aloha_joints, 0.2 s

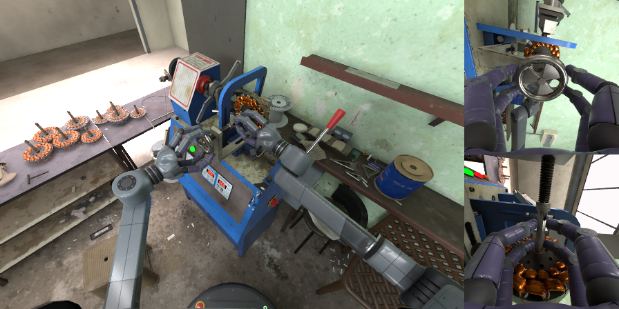R joints 13 36 -41 101 -7 8 35, 721 -23 200, 71 70 6, -13 5 99, 10, tips 22 -14 175, 22 15 175, -22 10 174, -22 -20 176. L joints -17 -1 9 112 -92 54 -75, 600 104 198, 71 -71 0, 11 11 99, 82, tips 23 50 176, 22 -51 176, -22 -49 176, -22 49 176. Torso joints 700. Camera 131 1 684, 65 1 -76, 2 -100 0
[-0.299, -0.017, 0.155, 1.955, -1.607, 0.942, -1.306, 0.54, 0.023, 0.050, 0.176, 0.022, -0.051, 0.176, -0.022, -0.049, 0.176, -0.022, 0.049, 0.176, 0.225, 0.626, -0.713, 1.760, -0.120, 0.148, 0.611, 0.07, 0.022, -0.014, 0.175, 0.022, 0.015, 0.175, -0.022, 0.010, 0.174, -0.022, -0.020, 0.176, 0.700]

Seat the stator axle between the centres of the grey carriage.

[-0.309, -0.009, 0.153, 1.958, -1.594, 0.934, -1.748, 0.45, 0.022, 0.040, 0.175, 0.022, -0.038, 0.175, -0.022, -0.036, 0.175, -0.022, 0.034, 0.174, 0.221, 0.629, -0.706, 1.769, -0.130, 0.148, 0.601, 0.00, 0.020, 0.012, 0.161, 0.024, -0.018, 0.159, -0.019, -0.013, 0.163, -0.020, 0.023, 0.151, 0.701]
